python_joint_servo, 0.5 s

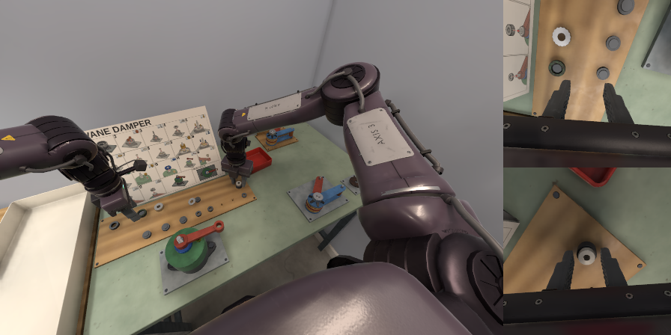R joints 108 27 -127 87 -62 17 13, 540 -176 28, -1 0 -100, -70 -72 0, 34. L joints 120 31 -127 96 -67 23 -109, 519 178 105, 0 0 -100, -99 -17 0, 43. Torso joints 728. Base. Camera 130 -35 571, 62 -30 -73, -44 -90 0
right.servo_j([1.880, 0.477, -2.217, 1.513, -1.086, 0.301, 0.223])
right.gripper.move(0.034)
left.servo_j([2.088, 0.539, -2.217, 1.673, -1.161, 0.394, -1.896])
left.gripper.move(0.043)
torso.move(0.728)
base.move(0.000, 0.000, 0.000)

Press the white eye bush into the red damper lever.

right.servo_j([1.879, 0.484, -2.215, 1.515, -1.080, 0.300, 0.220])
right.gripper.move(0.000)
